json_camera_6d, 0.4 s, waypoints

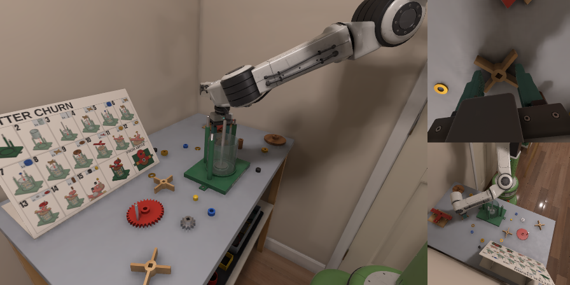R 28 -24 1010, -6 89 46, 90 -15 40, 52. Base. Camera 472, 6 -88 -46
{"arm": {"position": [0.028, -0.024, 1.010], "rotation": [-0.426, -0.437, 0.792, 0.903, -0.147, 0.404], "gripper": 0.052}, "base": [0.000, 0.000, 0.000]}

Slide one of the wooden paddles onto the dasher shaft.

{"arm": {"position": [0.028, -0.024, 1.010], "rotation": [-0.434, -0.438, 0.787, 0.899, -0.153, 0.411], "gripper": 0.012}, "base": [0.000, -0.001, 0.000]}
